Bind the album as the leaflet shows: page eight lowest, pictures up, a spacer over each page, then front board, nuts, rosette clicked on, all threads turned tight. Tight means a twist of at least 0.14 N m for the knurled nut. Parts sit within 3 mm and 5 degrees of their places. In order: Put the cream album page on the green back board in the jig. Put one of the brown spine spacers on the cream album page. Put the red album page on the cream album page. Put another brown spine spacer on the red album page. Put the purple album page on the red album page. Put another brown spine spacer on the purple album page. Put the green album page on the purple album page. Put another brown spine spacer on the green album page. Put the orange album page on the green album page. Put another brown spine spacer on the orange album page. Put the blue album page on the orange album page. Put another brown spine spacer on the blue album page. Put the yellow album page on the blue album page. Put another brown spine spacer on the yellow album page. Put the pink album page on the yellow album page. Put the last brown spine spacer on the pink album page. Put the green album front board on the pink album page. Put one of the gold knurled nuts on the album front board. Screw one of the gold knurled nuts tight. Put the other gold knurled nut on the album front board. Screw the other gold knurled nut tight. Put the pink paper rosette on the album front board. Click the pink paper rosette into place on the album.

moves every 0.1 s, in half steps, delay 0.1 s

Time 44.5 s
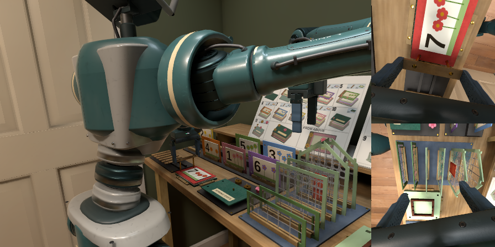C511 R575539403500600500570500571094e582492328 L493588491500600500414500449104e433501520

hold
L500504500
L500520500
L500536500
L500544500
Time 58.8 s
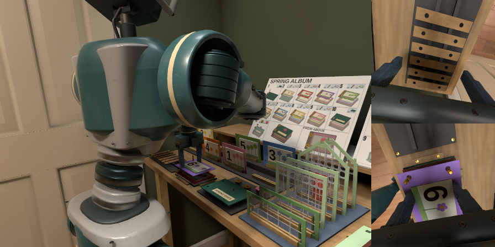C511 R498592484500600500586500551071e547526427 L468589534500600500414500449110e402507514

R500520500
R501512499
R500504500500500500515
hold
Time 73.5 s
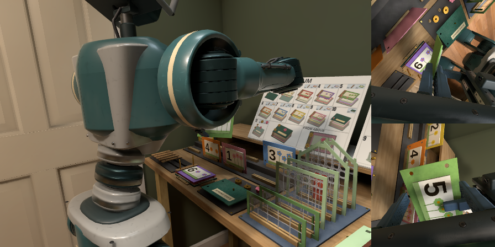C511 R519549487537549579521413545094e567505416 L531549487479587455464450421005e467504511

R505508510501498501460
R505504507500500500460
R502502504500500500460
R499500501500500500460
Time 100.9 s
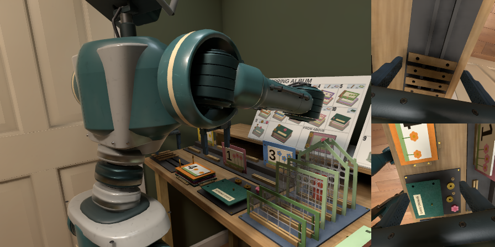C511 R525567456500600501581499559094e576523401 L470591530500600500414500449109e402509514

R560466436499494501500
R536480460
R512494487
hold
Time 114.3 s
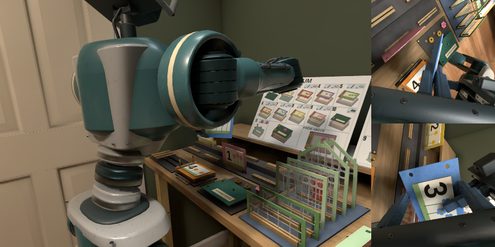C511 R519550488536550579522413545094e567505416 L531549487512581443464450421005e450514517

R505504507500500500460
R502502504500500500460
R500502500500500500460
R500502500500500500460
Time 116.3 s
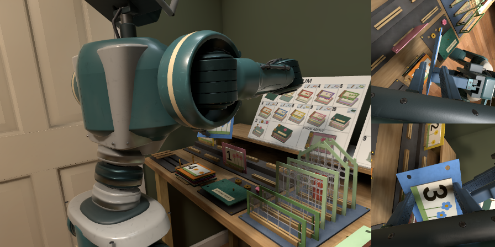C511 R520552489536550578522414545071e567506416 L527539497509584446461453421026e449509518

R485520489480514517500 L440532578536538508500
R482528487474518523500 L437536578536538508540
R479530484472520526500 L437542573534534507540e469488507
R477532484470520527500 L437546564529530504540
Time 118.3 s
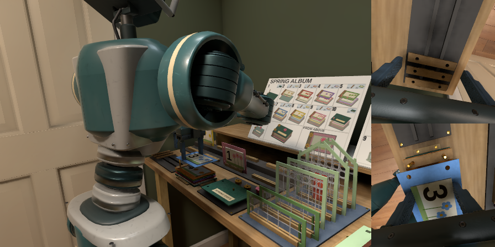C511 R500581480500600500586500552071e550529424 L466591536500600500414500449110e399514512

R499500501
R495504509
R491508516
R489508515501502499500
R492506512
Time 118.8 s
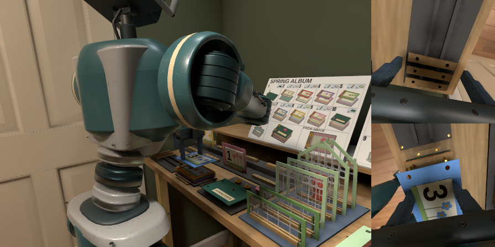C511 R499582482500600500586500552071e549529425 L466591536500600500414500449110e399514513

R497508506
R500510503
R500514500
R500514500
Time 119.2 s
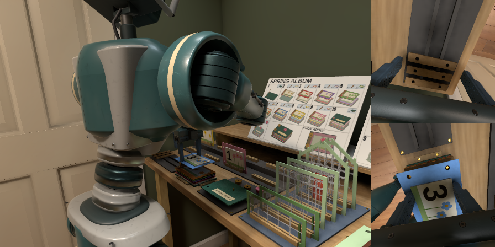C511 R498584484501600501586499551071e547529426 L466591536500600500414500449110e399514513

R500508500
R500502500
hold
hold
R500518500 L501514501
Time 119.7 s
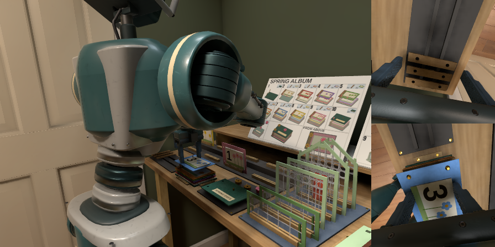C511 R498586483501600501586499551071e547530426 L466591536500600500414500449110e399514513

R500532500 L500528503
R500532500 L500534503e509504502
R500524500 L500530500e510500504
R500512500 L501522499e509504502
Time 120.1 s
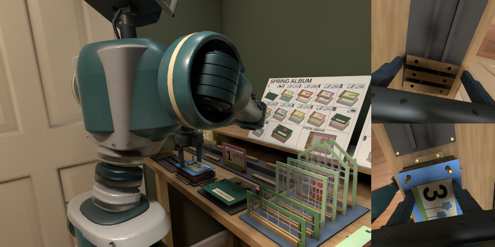C511 R498591484501600501586499551071e546532425 L466596537500600500414500449110e401515513

R500504500500500500515 L500516500
hold
L500502500
R499500499
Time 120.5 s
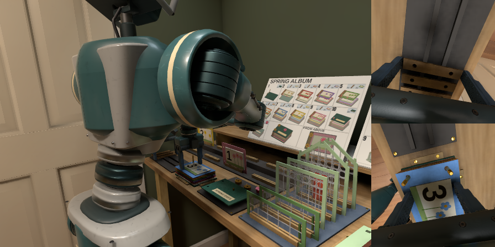C511 R499593484501600501586499551081e545532425 L466600537500600500414500449110e402515513

R499498499 L500500500500502500480
R499482499
R501464499500500500508 L500502500
R512450489501498499500
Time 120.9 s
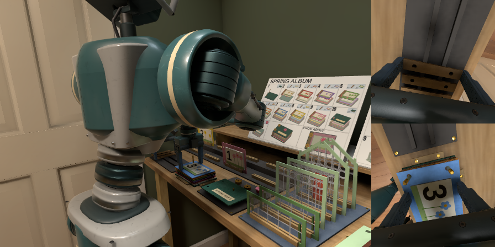C511 R498591483501600501586499551086e546532425 L467600537500600500414500450105e402515513

R526444477504494496500 L500498500
R544452457504490493500 L500484500
R558464442507488490500e569488457 L501464499
R566468436508486488500 L507450490
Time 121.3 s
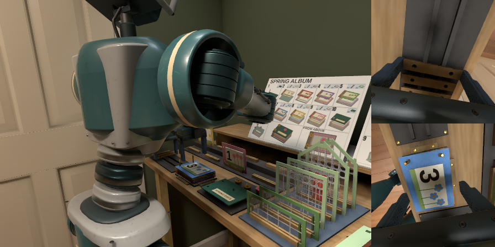C511 R504580478504600503584495555094e554527422 L467598537500600500414500450104e402515513

R567470434508486488500 L514446475
R566470436507486490500 L526460453
R565470434507486490500 L538478434
R563470436507486490500 L546488425500498500500
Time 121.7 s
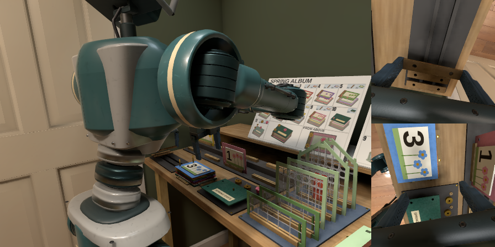C511 R518573464511599511577484562094e569523409 L470588531500600500414500449104e400513513

R558474442507488490500 L546490423
R546478455505490491500 L547490421
R531486469503492494500 L546490423
R516494485 L544490424e550508513
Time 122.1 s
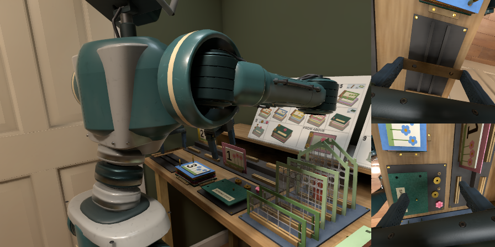C511 R530567451517597518569475568094e580518395 L480585514500600500414500449104e407515515

R507498495 L542490430e552508511
L532492443e544508508
L525494458e533506505
L513498479
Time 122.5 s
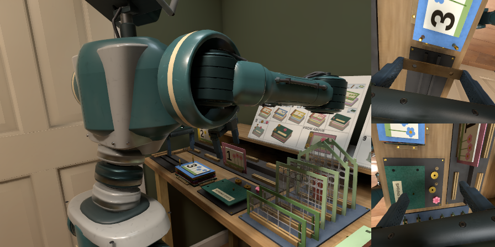C511 R533566449518597518567474569094e582517392 L488583499500600500414500449104e417517517

hold
L500500500
hold
L500500497
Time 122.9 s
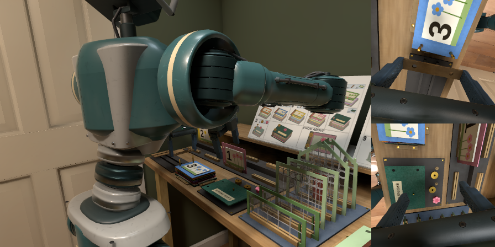C511 R532566449518597518568475569094e582517393 L490583496500600500414500449104e420517518

L508504485
L516508474
L514508475
L510506482
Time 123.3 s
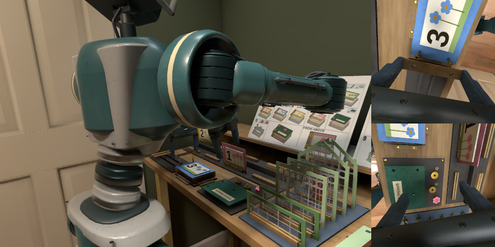C511 R533566449518597518568475569094e582517393 L492584493500600500414500449104e422518518

L505508491
L501512499
L500514500
L500514500
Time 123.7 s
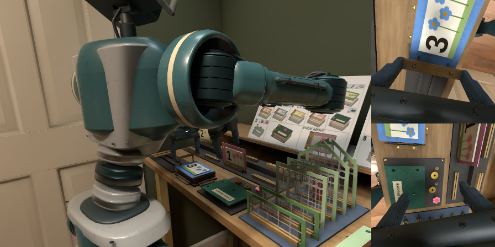C511 R532566449518597518568475569094e582517393 L493586491500600500414500449104e424520518

L500510500
hold
hold
hold
L500514500
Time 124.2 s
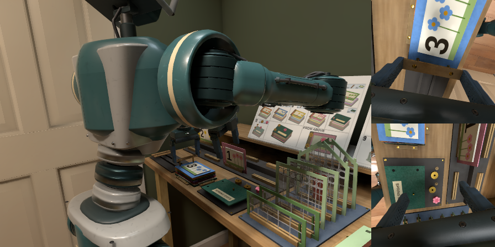C511 R532566449518597518568475569094e582517393 L493588491500600500414500449104e425521518

L500528500
L500530500
L500522500
L500512500
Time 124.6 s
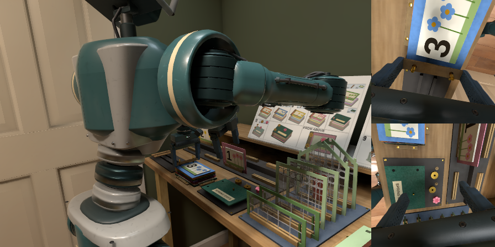C511 R532566449518597518568475569094e582517393 L493592491500600500414500449104e425523517

L500504500500500500510
hold
hold
hold
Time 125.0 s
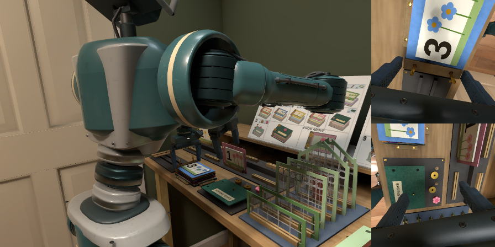C511 R532566449518597518568475569094e582517393 L493594491500600500414500449110e425523517

L500496500
L499480501
L499460504500500500460
L498438514500500500460
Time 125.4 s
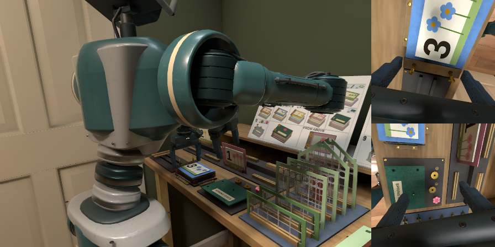C511 R532566449518597518568475569094e582517393 L493592491500600500414500449110e425523517

L494422527500500500460
L492420544501500501460
L493426558501500501460
L502442572504500501460
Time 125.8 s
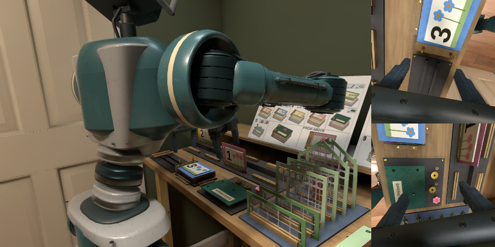C511 R532566449518597518568474569094e582517393 L492577497500600500414500449078e421516518

L513460584506500503461
L525474592509500502500
L529482596510500504500e530484506
L532486599510500504500
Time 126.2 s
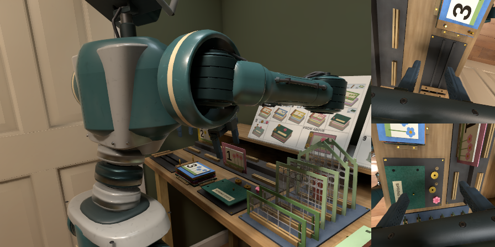C511 R532566449518597518568474569094e582517393 L495567515499600504414501449042e421511519

L532488599511500502500
L530488595513500504500
L527488589511500502500
L522490571509500502500
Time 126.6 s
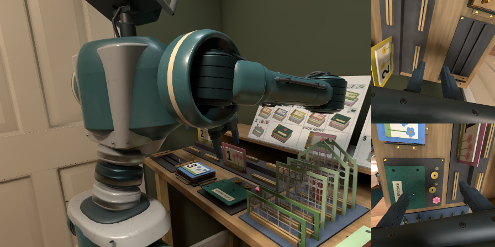C511 R532566449518597518568474569094e582517393 L501564536496599512414503449030e430509520

L517494550507500501500
L510496525
hold
L500500500
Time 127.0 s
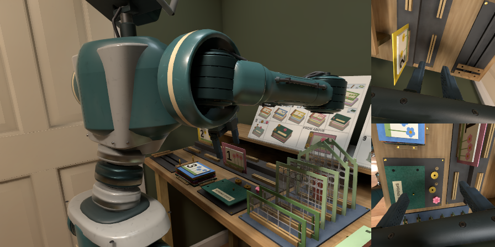C511 R532566449518597518568475569094e582517393 L505562548495598517414504449030e436508520

hold
L503502503500500500496
L515502513
L531504528
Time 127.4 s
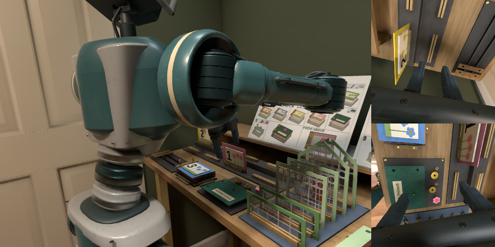C511 R532566449518597518568474569094e582517393 L506562549495598517414505449026e436508520

L552506547
L565510559
L559518551
L541528535
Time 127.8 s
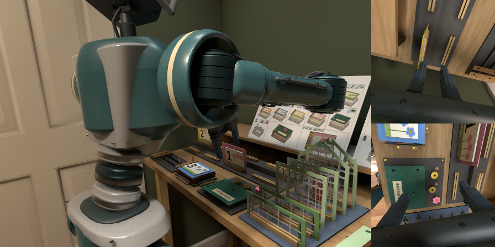C511 R533566449518597518568474569094e582517393 L517564559495598517414504449026e451508517

L521544519
L506556508
L500556503
L500546500500500500474
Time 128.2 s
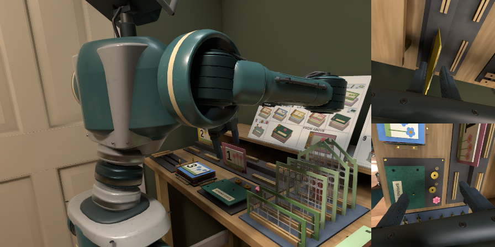C511 R532566449518597518568474569094e582517393 L521574563495598517414504449026e461512513

L501528499
L500512500
hold
hold
